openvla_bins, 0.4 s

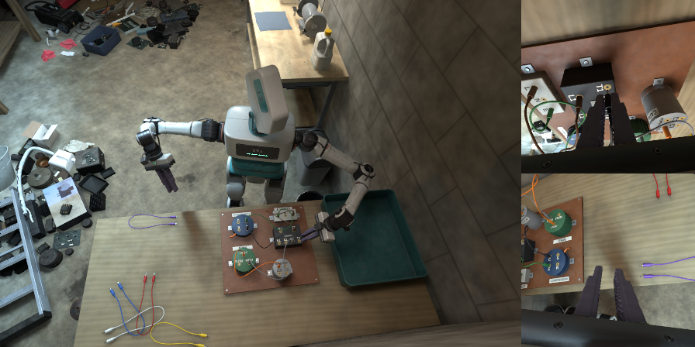R -401 70 1266, 27 84 47, -93 11 34, 20. L 209 310 1339, -55 48 68, 12 85 -51, 11. Base. Camera 1411, 6 -51 -86

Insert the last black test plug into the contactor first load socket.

128 128 128 128 128 128 40 126 130 130 127 127 129 0 128 128 128
